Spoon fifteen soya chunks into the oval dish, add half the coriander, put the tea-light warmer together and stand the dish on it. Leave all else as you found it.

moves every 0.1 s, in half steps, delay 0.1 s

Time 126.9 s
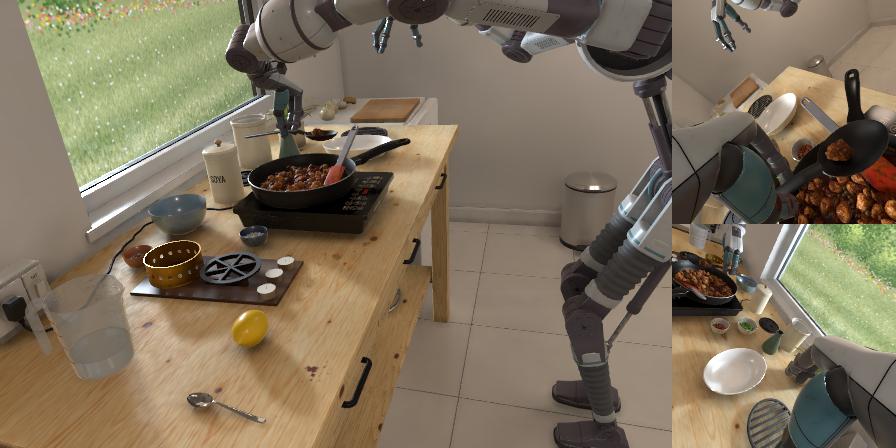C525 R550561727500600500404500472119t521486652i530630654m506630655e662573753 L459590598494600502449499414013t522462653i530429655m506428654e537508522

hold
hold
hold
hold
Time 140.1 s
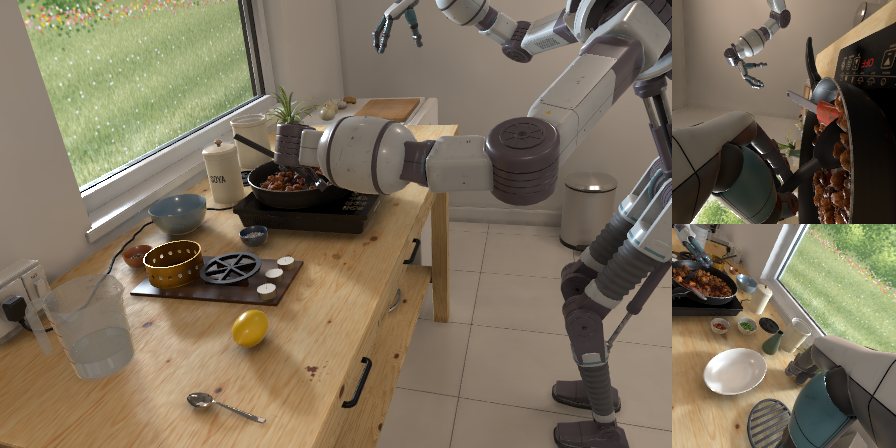C525 R550561727500600500404500472119t521486652i530630654m506630655e662573753 L459603568446560559448531421013t523461653i530428655m507429654e568576462

L493510507479492487500t501483495m500501500
L493510507479492487500
L493508507479494487500
L493506507478494486500
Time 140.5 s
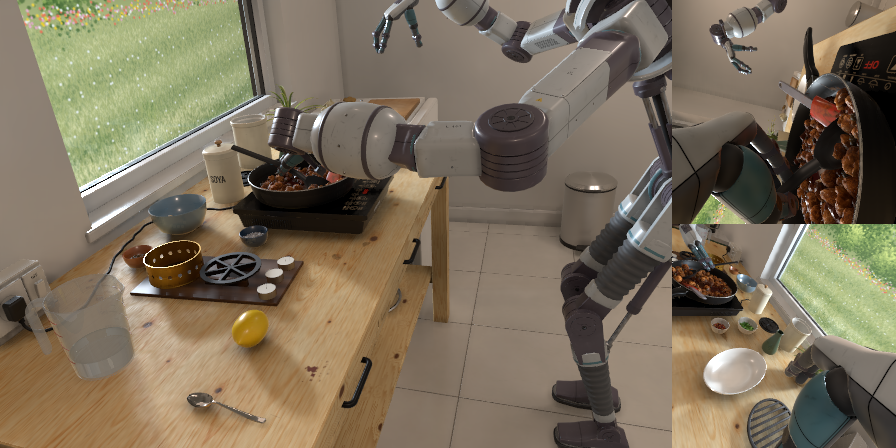C525 R550561727500600500404500472119t521486652i530630654m506630655e662573753 L458606569450573546455523414013t522461653i530428655m507428654e564571464

L493506507476494487500
L494506506476494487500
L496504504473494487500
L496504504475496485500
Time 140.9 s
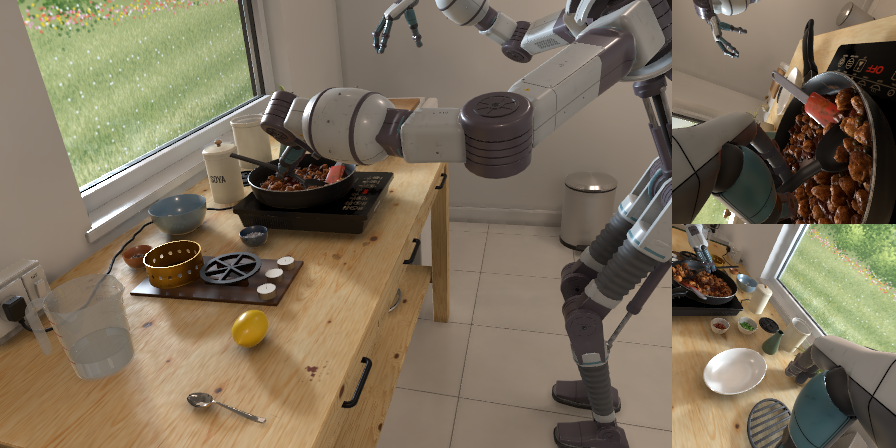C525 R550561727500600500404500472119t521486652i530630654m506630655e662573753 L457608569456584531460513409013t522461653i530428655m507428654e559566469

L494500508475496485500
L491498508476496484500e465470539
L488486514478496483500
L484478515480498480500
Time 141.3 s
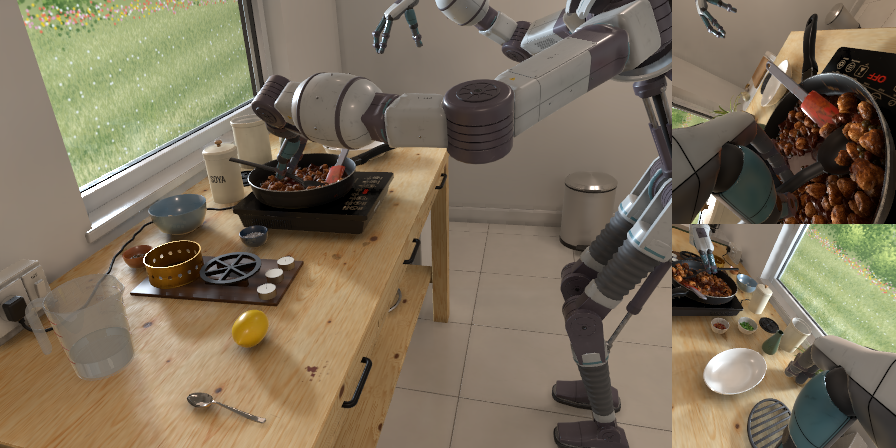C525 R550561727500600500404500472119t521486652i530630654m506630655e662573753 L455609570465592515464501407013t522461653i530428655m507428654e552560477

L483470522485498479500
L480470522486498477500
L478468524490500476500
L480468522493498476500
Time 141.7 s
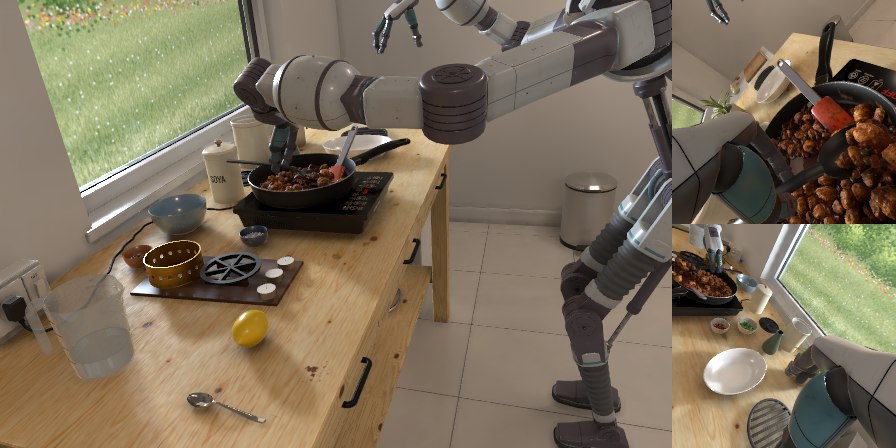C525 R550561727500600500404500472119t521486652i530630654m506630655e662573753 L452603573479598504465497407013t521461653i530428655m507427655e543555492

L486470520496492482500m500504499
L490472513497484486500
L497476506500476492500
L501478499503470497500e512490466
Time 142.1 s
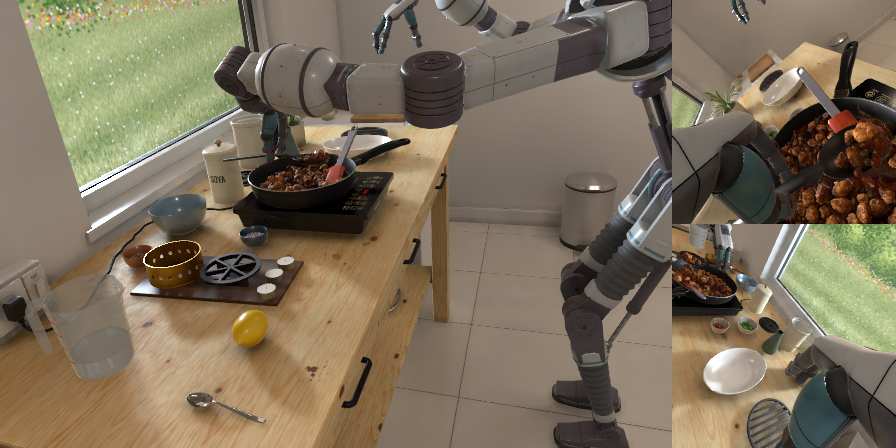C525 R549561728500600500404500472119t521486652i530630654m506630655e662573753 L450597577492600501472499404013t521461653i530429655m507427655e540552499

L503480497504468501500e518492452
L503478497504468501500e521496452
L504482499506468500500e519496454
L504480499506466500500
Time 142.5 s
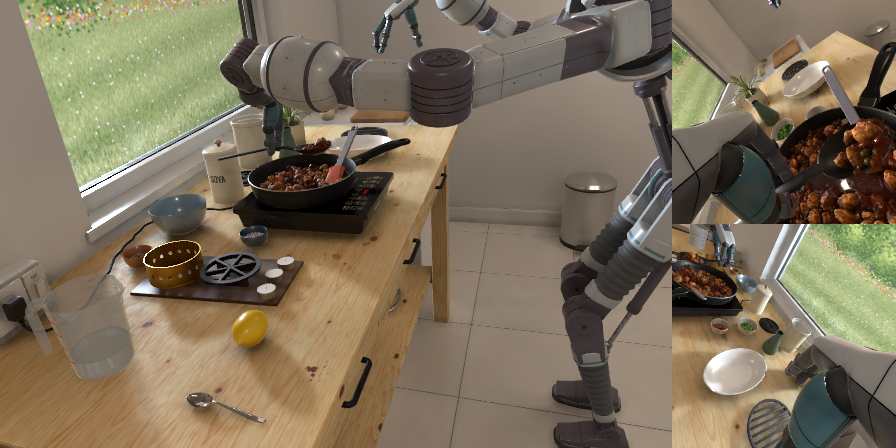C525 R550561727500600500404500472119t521486652i530630654m506630655e662573753 L450593577492600502494501400013t521461653i530429655m507427655e543551490

L504480499506466500500
L504482499506468500500
L504486499506474500500
L503488497503480500500
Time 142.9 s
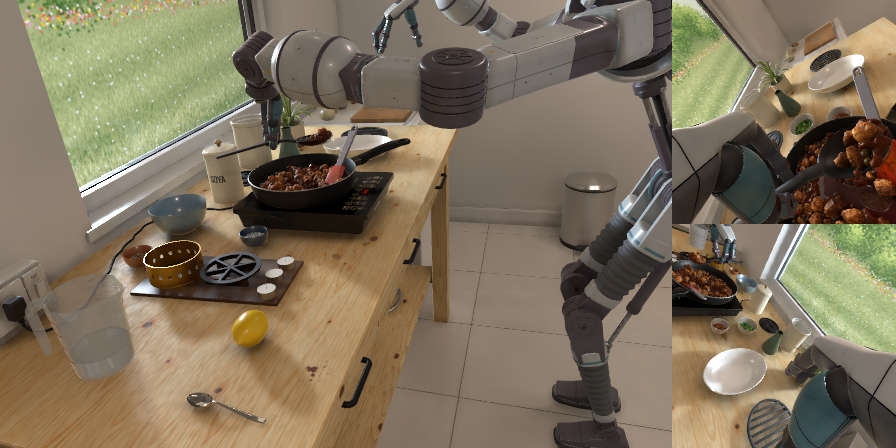C525 R550561727500600500404500472119t521486652i530630654m506630655e662573753 L451590576492600503518505402013t521461653i530429655m507427655e547549482

hold
L500498500
Lt504484496m500504498
hold
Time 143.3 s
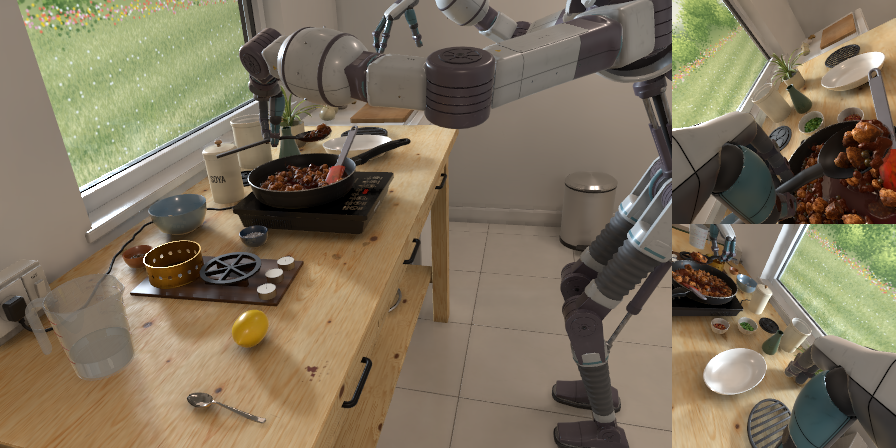C525 R550561727500600500404500472119t521486652i530630654m506630655e662573753 L451588576492600503525505403013t521461653i530429655m507427655e548549481

hold
hold
hold
L500500497
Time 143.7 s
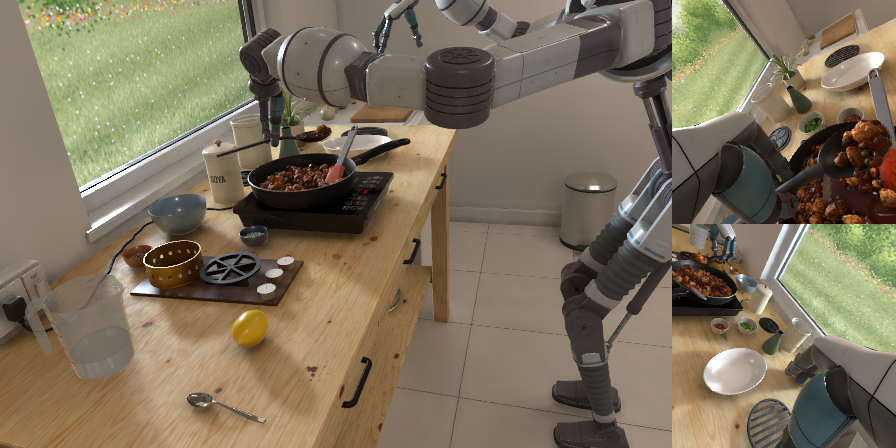C525 R550561727500600500404500472119t521486652i530630654m506630655e662573753 L451588576492600503524505403013t521461653i530429655m507428655e548549481

hold
hold
hold
hold
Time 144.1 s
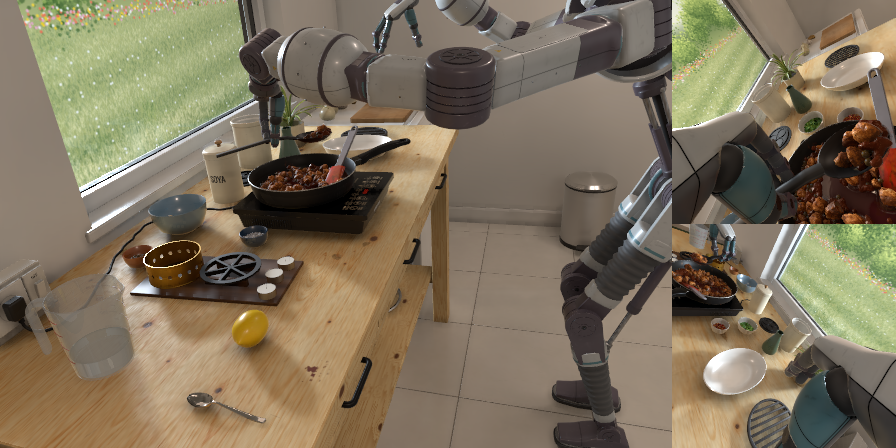C525 R550561727500600500404500472119t521486652i530630654m506630655e662573753 L451588576492600503524505403013t521461653i530429655m507428655e548549481

hold
hold
hold
hold
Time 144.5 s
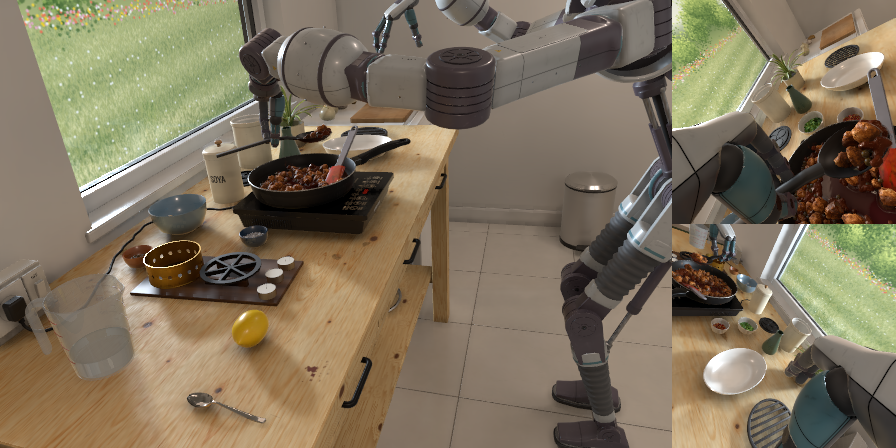C525 R550561727500600500404500472119t521486652i530630654m506630655e662573753 L451588576492600503524505403013t521461653i530429655m507428655e548549481

hold
hold
hold
hold
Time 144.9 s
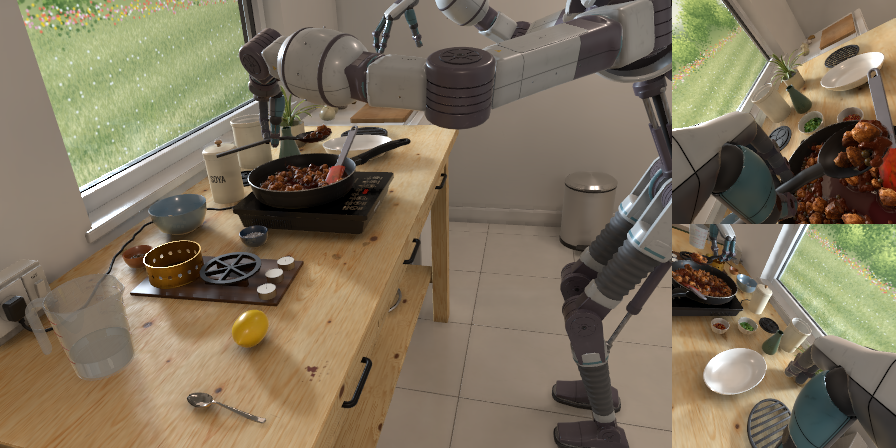C525 R550561727500600500404500472119t521486652i530630654m506630655e662573753 L451588576492600503524505403013t521461653i530429655m507428655e548549481

hold
hold
hold
hold
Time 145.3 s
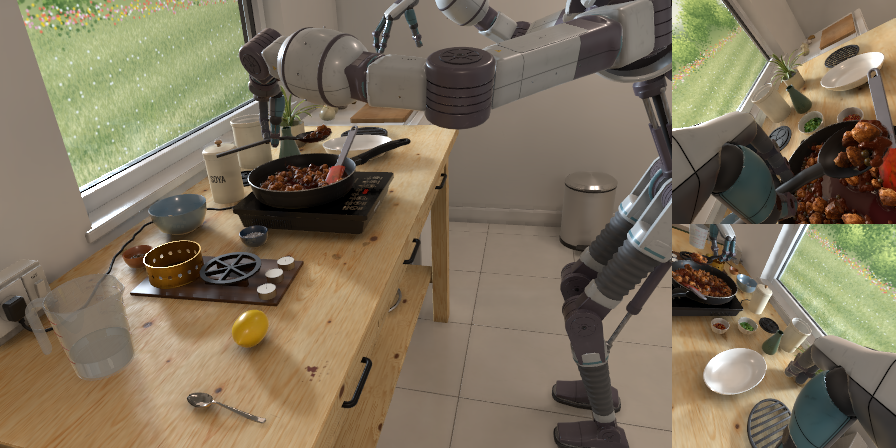C525 R550561727500600500404500472119t521486652i530630654m506630655e662573753 L451588576492600503524505403013t521461653i530429655m507428655e548549481

hold
hold
hold
hold
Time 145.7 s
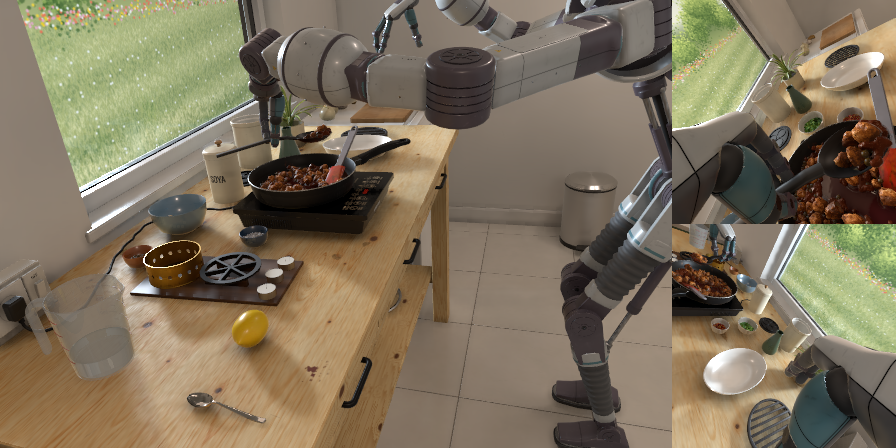C525 R550561727500600500404500472119t521486652i530630654m506630655e662573753 L451588576492600503524505403013t521461653i530429655m507428655e548549481

hold
hold
L507492524500498500500
L513484548500496500500
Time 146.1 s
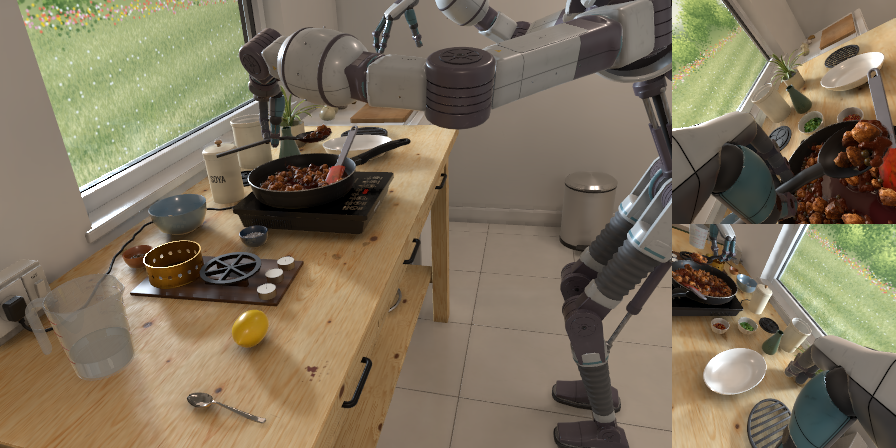C525 R550561727500600500404500472119t521486652i530630654m506630655e662573753 L451588576492600503525505403013t521461653i530429655m507428655e547549481

L522474574499494501500e487484524
L524470588497492503500e484478529
L528468601497492503500e480478539
L531478601499492501500e478484544
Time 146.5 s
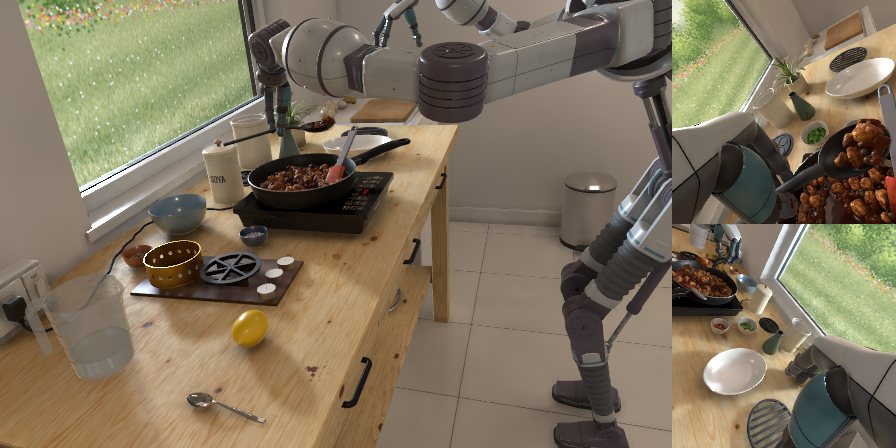C525 R550560727500600500404500472119t521486652i530630654m506630655e662573753 L456583592490600502529504404013t521461653i530429655m507428655e544546488

L530478602500492503500e478484546
L530484602499492504500e478484552
L531492604497494503500e478486558
L531494604497492503500e478488560
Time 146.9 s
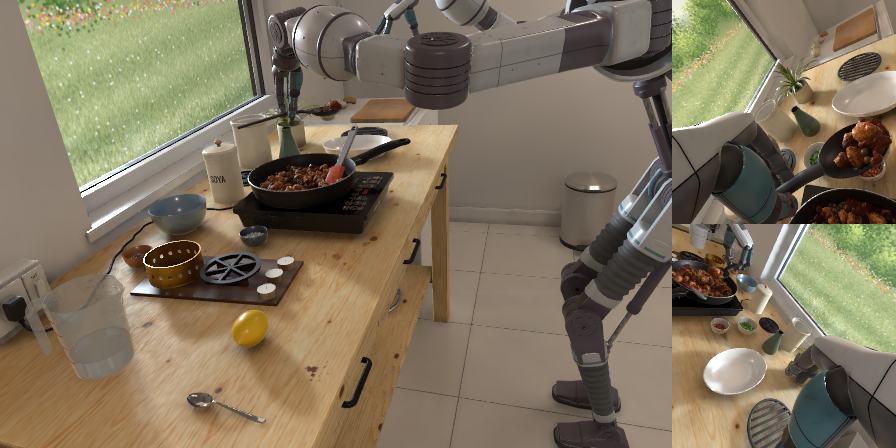C525 R549561727500600500404500472119t521486652i530630654m506630655e662573752 L462580613489599500534504406013t521461653i530429655m507428655e539542499

L531506604497492503500e478492566
L530510602500492503500t505483495e481496566
L527520597500494503500e483498566
L527534591500494503500e485506565
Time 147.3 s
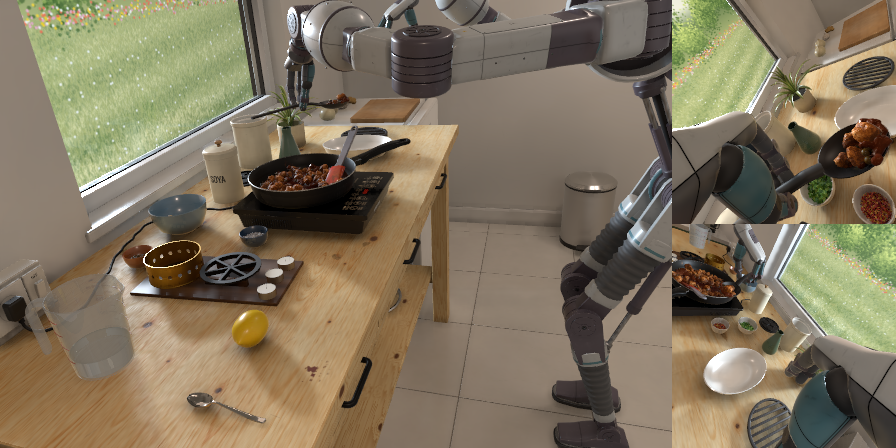C525 R550561728500600500404500472119t521486652i530630654m506630655e662573753 L468581635487599497540503408013t522461653i530429655m507428655e535541513

L527546585499494504500
L524554582499494504500
L523564578499494501500
L522572574499494501500e496526562
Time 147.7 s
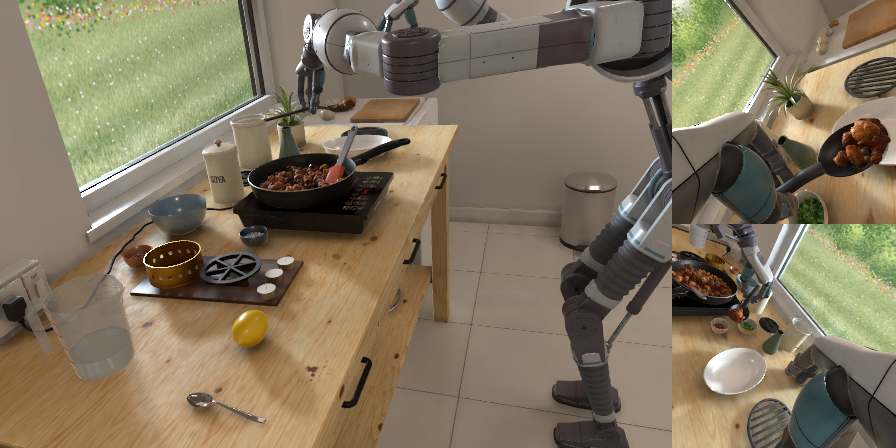C525 R550561727500600500404500472119t521486652i530630654m506630655e662573753 L473591652486599495544502410013t522461653i530429655m507428655e533545527

L520572570500494503500e498526558
L519566563500496503500e499526554
L518556550500496503500
L511536537
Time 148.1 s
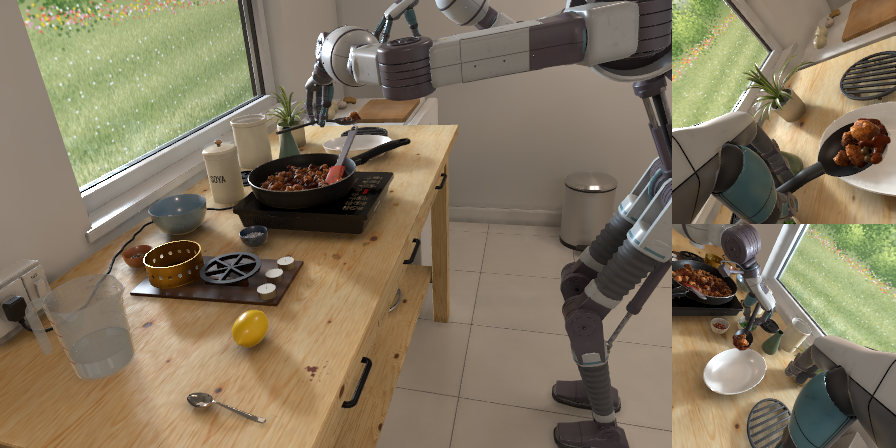C525 R550561727500600500404500472119t521486652i530630654m506630655e662573753 L477606666485599493547501412013t522461653i530429655m507428654e532550538

L507520518
L501508504500500500500t503484496
hold
hold
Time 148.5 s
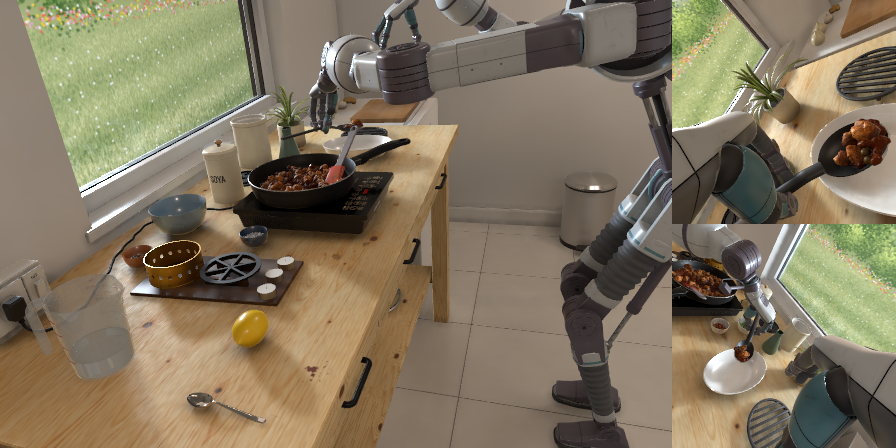C525 R550561727500600500404500472119t521486652i530630654m506630655e662573753 L478609670484599493548501412013t522462653i530429655m507428654e532552541

hold
hold
hold
hold
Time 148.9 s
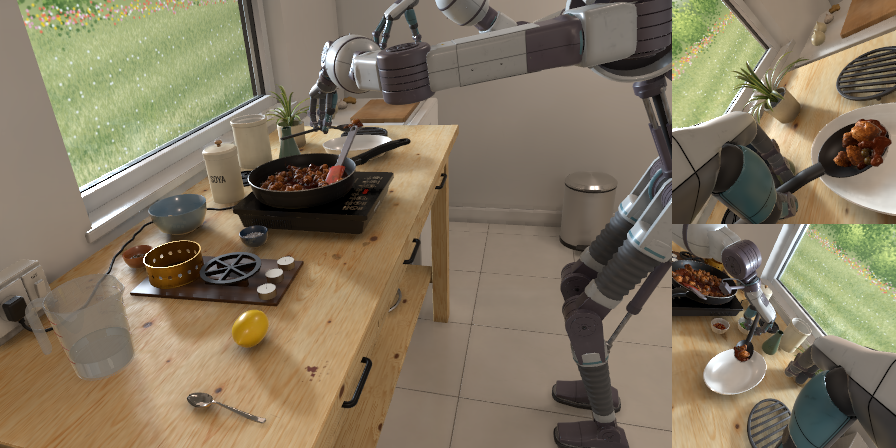C525 R550561727500600500404500472119t521486652i530630654m506630655e662573753 L478609670484599493548502412013t522462653i530429655m507428654e532552541

hold
hold
hold
hold
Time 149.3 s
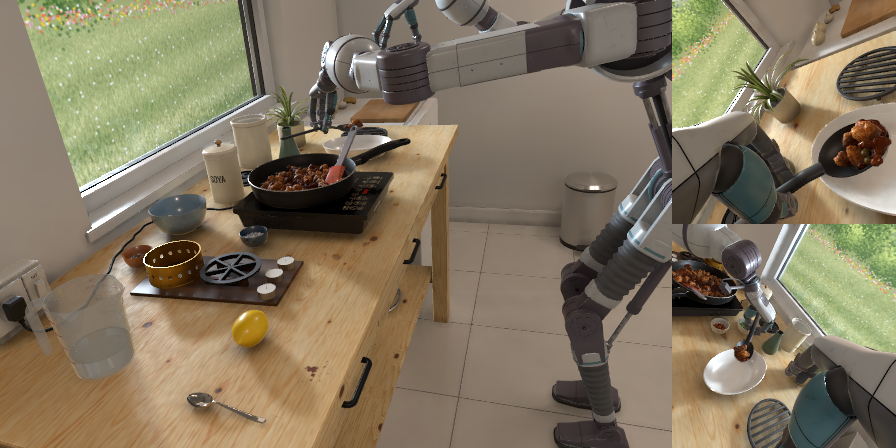C525 R550561727500600500404500472119t521486652i530630654m506630655e662573753 L478609670484599493548502412013t522462653i530429655m507428654e532552541

hold
L508496503493500513500
L515492507487500527500
L525488515482500537500
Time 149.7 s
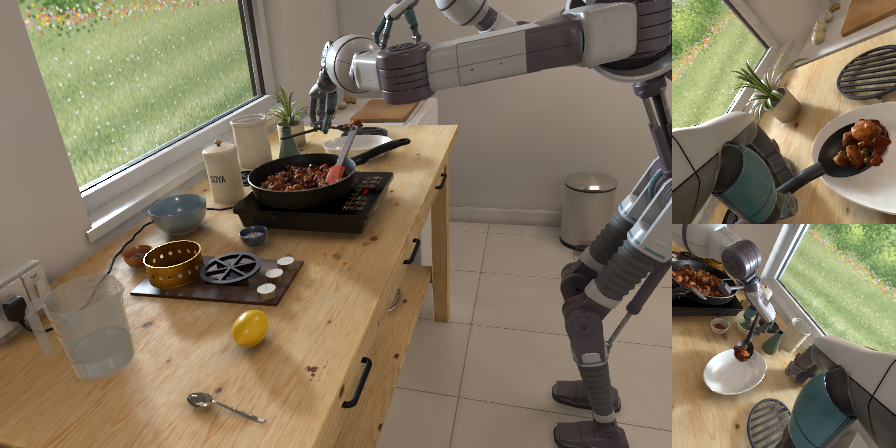C525 R549561727500600500404500472119t521486652i530630654m506630655e662573753 L479609670479597490548502412013t522462653i530429655m507428654e532550542

L528490515480500542500
L529488516477500545500
L527490513477500545500e501472544
L528492515477500545500
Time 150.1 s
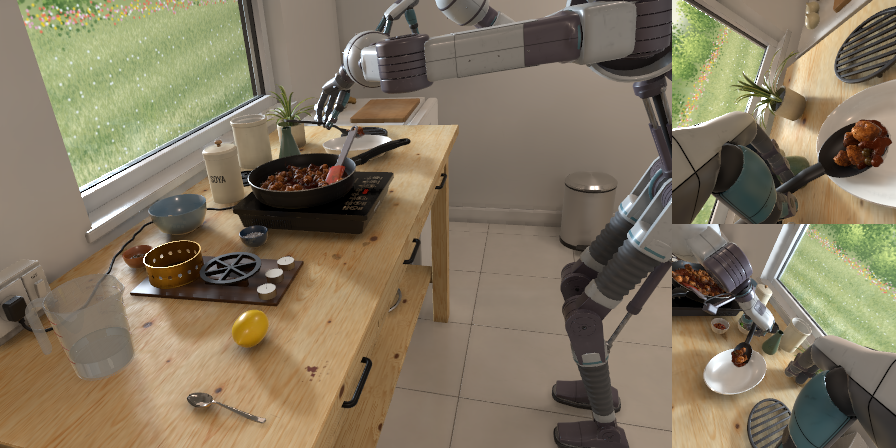C525 R550561727500600500404500472119t521486652i530630654m506630655e662573753 L483606672451584477547503412013t522462653i530429655m507428654e532545548

L529492516475500546500
L541492522475500549500
L551494526474500551500
L560494531472500555500e518486594
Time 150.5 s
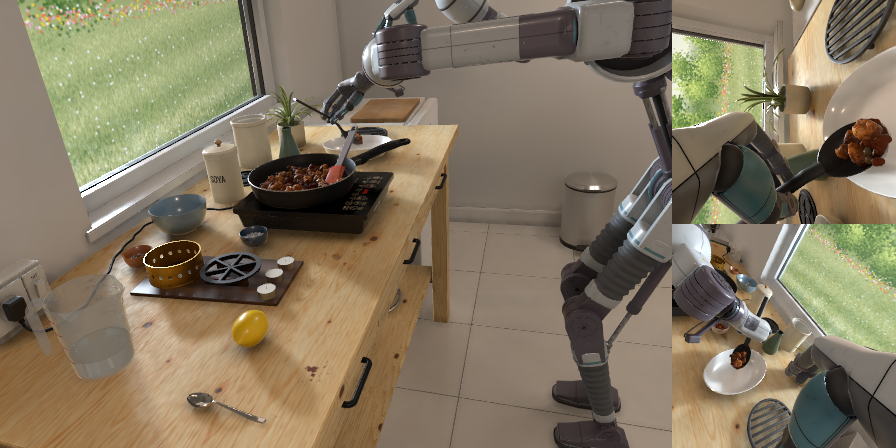C525 R549561727500600500404500472119t521486652i530630654m506630655e662573753 L489603675427559465546505411013t522462654i530429655m507428654e534543561

L566496534471500556500t502483495m500503499e525488604
L570496535471500556500e531494609
L569500534471500556500e538502611
L566498534471498556500e540522601
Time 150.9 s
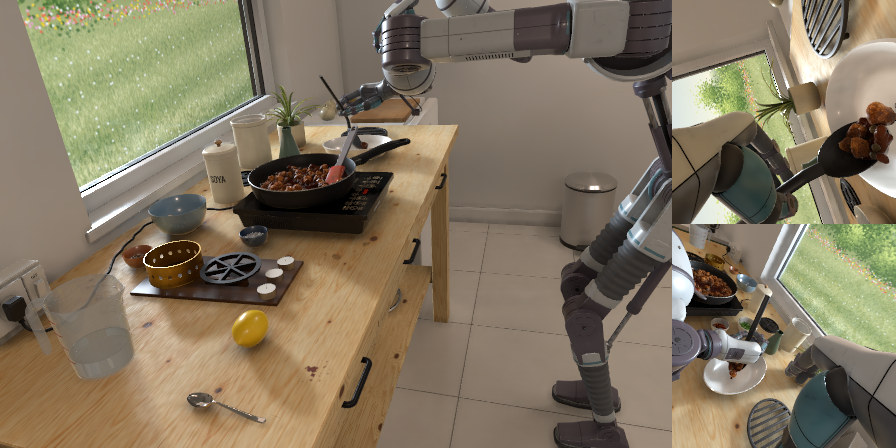C525 R550561727500600500404500472119t521486652i530630654m506630655e662573753 L501601681411519458544505410013t521461653i530429655m507427655e539541582

L562496532472498558500e537554578
L562502529472498555500e533574560
L556502526474500551500e530568546
L545498520478500541500e525552531
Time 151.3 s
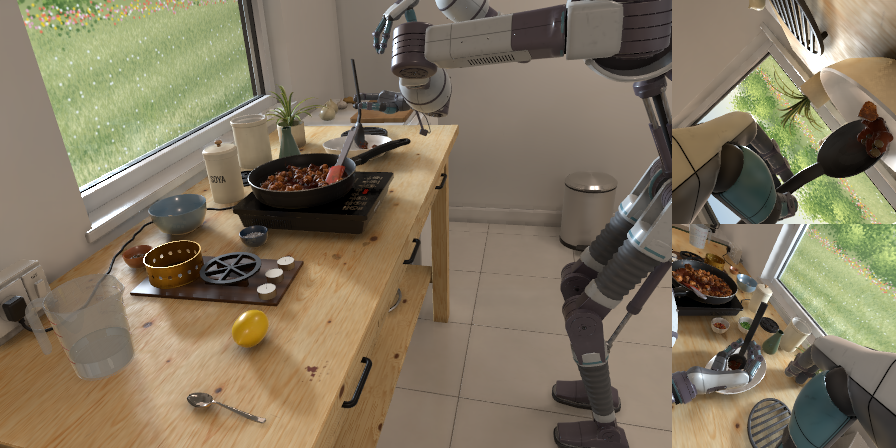C525 R550561727500600500404500472119t521486652i530630654m506630655e662573753 L514598688413476458542505409013t521461653i530429655m507427655e546553595

L532496513484500529500e517542517
L518478507491500517500e502532493
L506464503e490532473
L499490499e495552469
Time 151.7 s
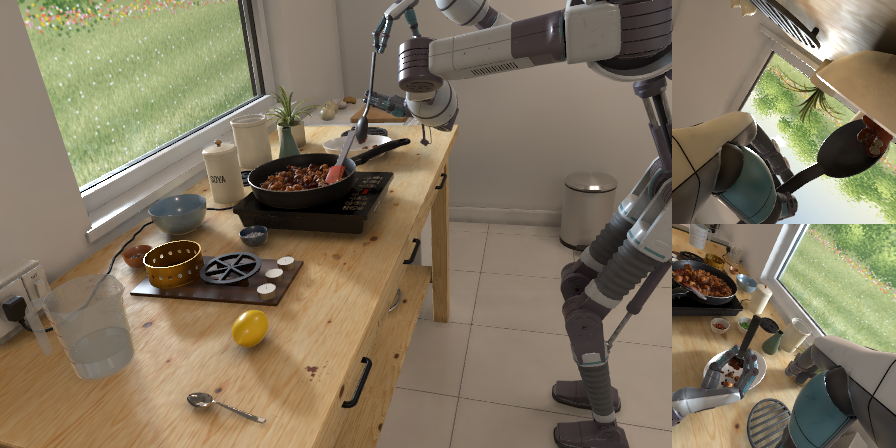C525 R550561728500600500404500472119t521486652i530630654m506630655e662573753 L520594691418457461541504409013t521461653i530429655m507427655e547561594

L499530499e506574475
L500538497e509558486
Le503522494
Lt504484495m500504498
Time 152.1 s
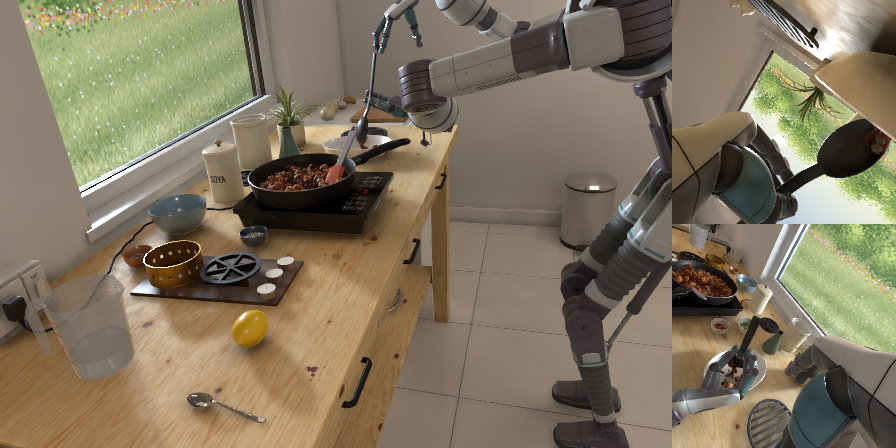C525 R549561727500600500404500472119t521486652i530630654m506630655e662573753 L520598690419457461542504409013t521461653i530429655m507427655e548571591

L499500499
L485496493506500486500e492486491
L468494484513500470500e482486473
L451488475523500455500e474492447
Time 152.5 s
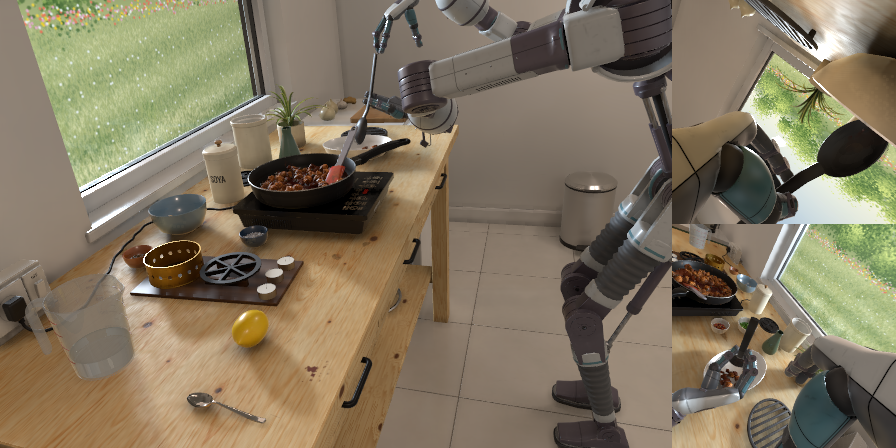C525 R550561727500600500404500472119t521486652i530630654m506630655e662573753 L518597690416463460542504409013t522462653i530429655m506428655e546569588

L438492468528500445500e471504427
L430484465531500440500e471502419
L427486462531500437500e473504415
L427486462531500437500e476504415
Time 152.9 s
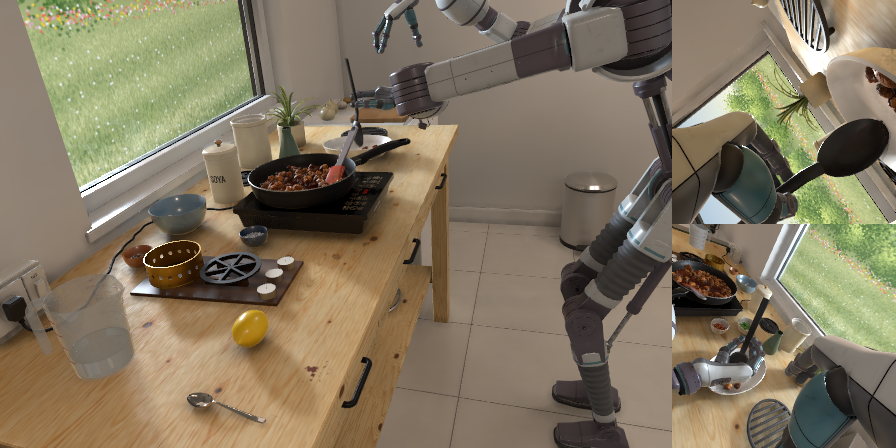C525 R550561727500600500404500472119t521486652i530630654m506630655e662573753 L505597683410507457544505410013t522462653i530429655m506428655e540569572

L427486465531500437500e481504418
L434486472533500437500e487504429
L445488484533500437500
L466492502532502438500
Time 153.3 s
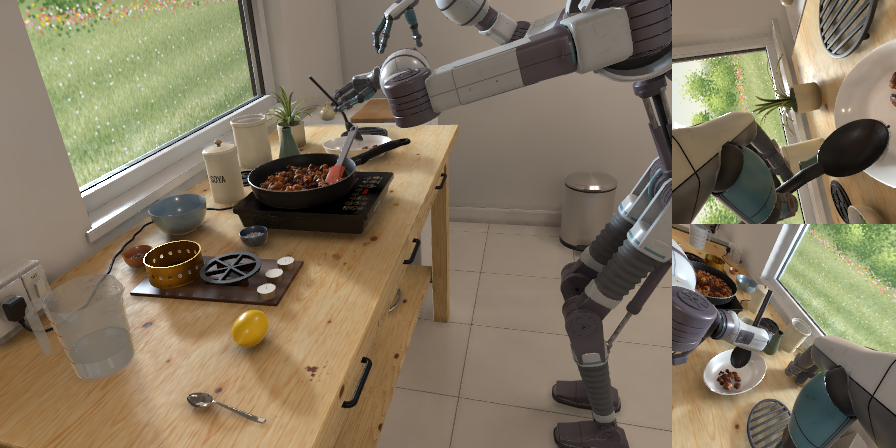C525 R550561727500600500404500472119t521486652i530630654m506630655e662573753 L491596677425555463546504411013t522462653i530429655m506428655e538570558

L483492520531502437500
L498496533531500437500
L505496540532500438500
L511500543531500440500e508516523
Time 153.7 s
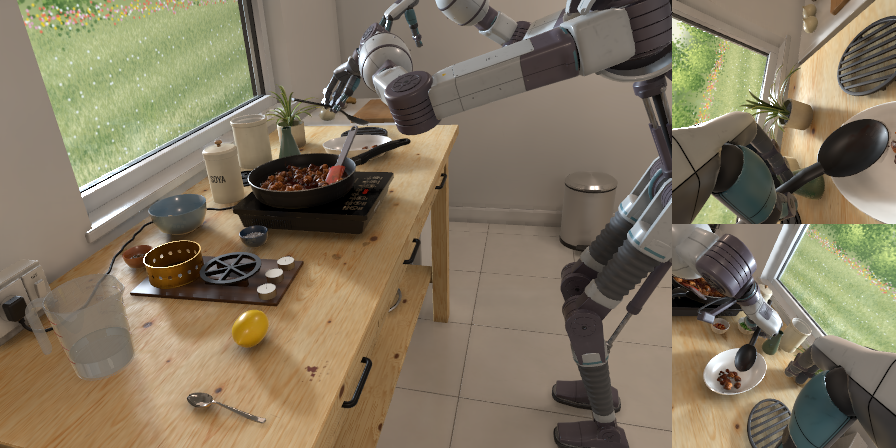C525 R550561727500600500404500472119t521486652i530630654m506630655e662573753 L490596682458589480547502412013t522462653i530429655m506428655e539574560

L508500540529500444500
L505500531523500455500
L505502523516500468500
L503504511509500483500
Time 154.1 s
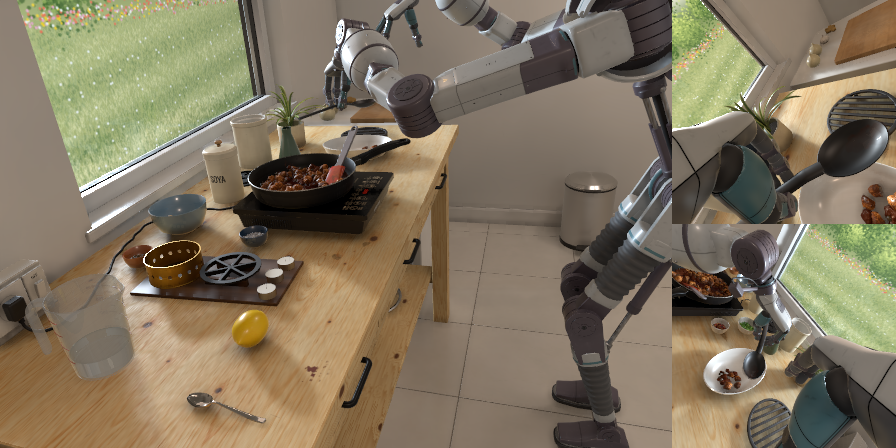C525 R549561727500600500404500472119t521486652i530630654m506630655e662573753 L493597690493600497548501412013t522462653i530429655m506428655e540576564

L501502504
hold
hold
hold
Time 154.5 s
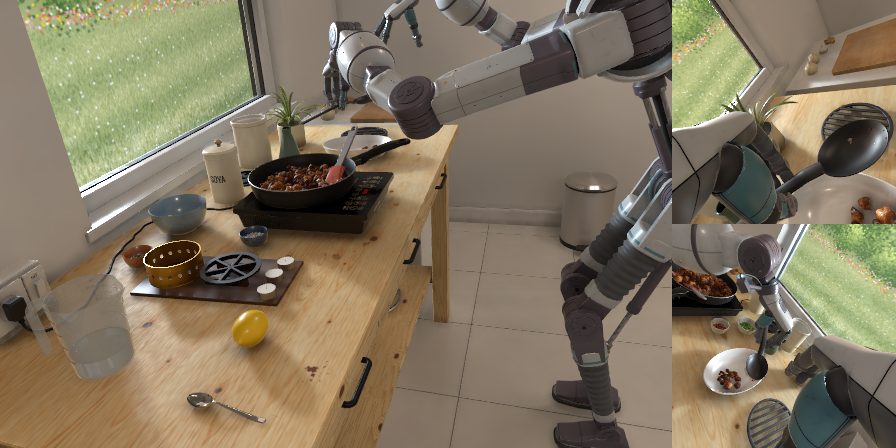C525 R550561727500600500404500472119t521486652i530630654m506630655e662573753 L493597691498600500548501412013t522462653i530429655m506428655e541577565

hold
hold
hold
hold
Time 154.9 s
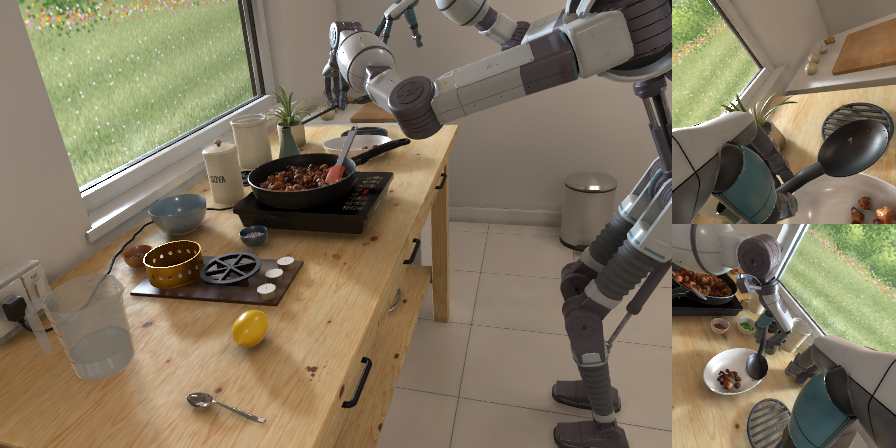C525 R550561727500600500404500472119t521486652i530630654m506630655e662573753 L493597691498600500548501412013t522462653i530429655m506428655e541577565

hold
hold
hold
hold
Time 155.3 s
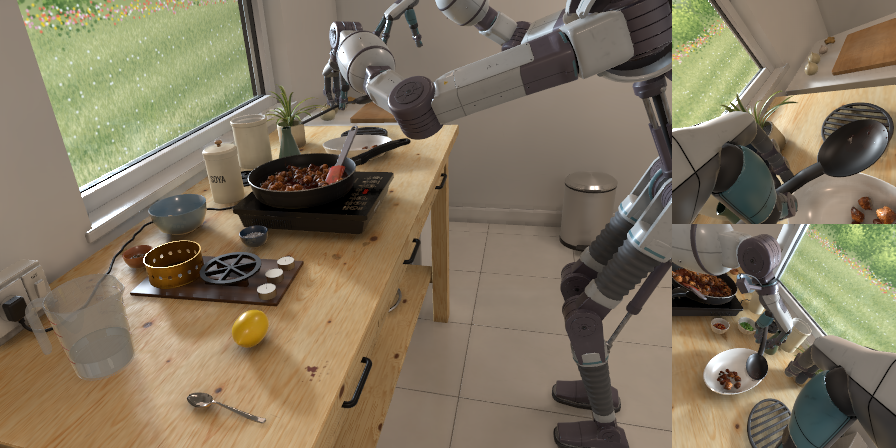C525 R550561727500600500404500472119t521486652i530630654m506630655e662573753 L493597691498600500548501412013t522462653i530429655m506428655e541577565

hold
hold
L500500500501500499500
hold
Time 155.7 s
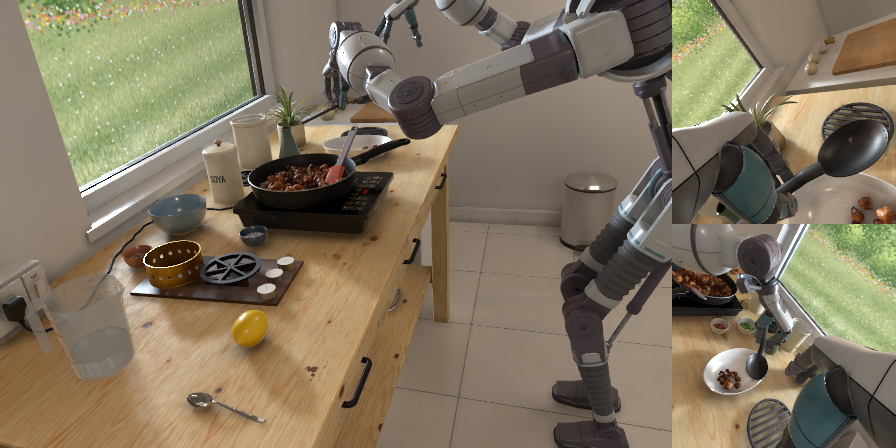C525 R550561727500600500404500472119t521486652i530630654m506630655e662573753 L493597691498600500548501412013t522462653i530429655m506428655e541577565

hold
hold
hold
hold
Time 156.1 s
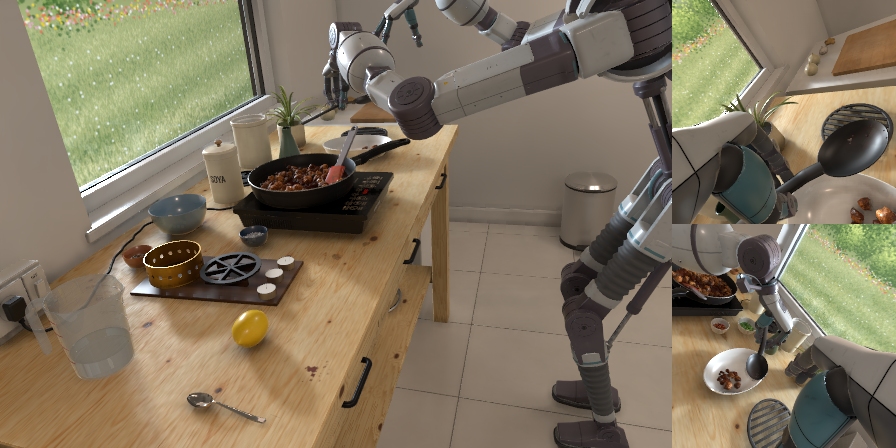C525 R550561727500600500404500472119t521486652i530630654m506630655e662573753 L493597691498600500548501412013t522462653i530429655m506428655e541577565

hold
hold
hold
hold
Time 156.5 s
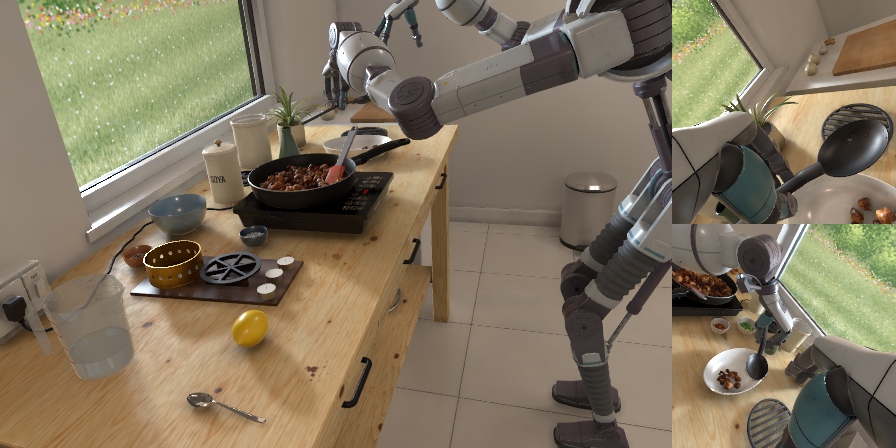C525 R550561727500600500404500472119t521486652i530630654m506630655e662573753 L493597691498600500548501412013t522462653i530429655m506428655e541577565

hold
hold
hold
hold
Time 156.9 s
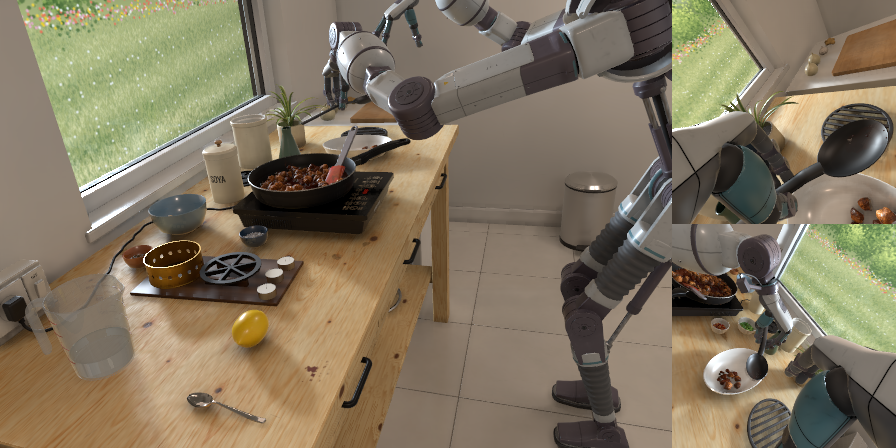C525 R550561727500600500404500472119t521486652i530630654m506630655e662573753 L493597691498600500548501412013t522462653i530429655m506428655e541577565

hold
hold
hold
hold
